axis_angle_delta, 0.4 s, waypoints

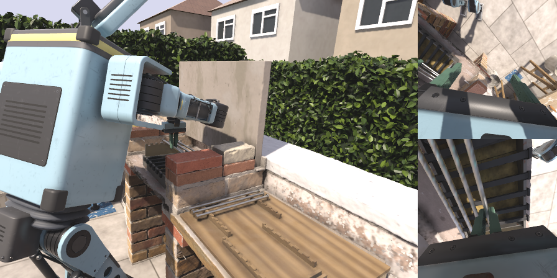R 502 -63 135, 0 0 -100, -82 57 0, 9. L 342 308 400, 0 0 -100, 0 100 0, 110. Base. Camera -538 -707 506, 89 39 -26, 41 -91 5

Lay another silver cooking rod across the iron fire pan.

right position: 0.1 0.0 -1.0; rotation: -1.00 0.04 -0.03 0.1; gripper: 0.0
left position: 0.0 0.0 0.0; rotation: 0.13 -0.97 -0.21 0.1
base: -0.1 0.1 0.0
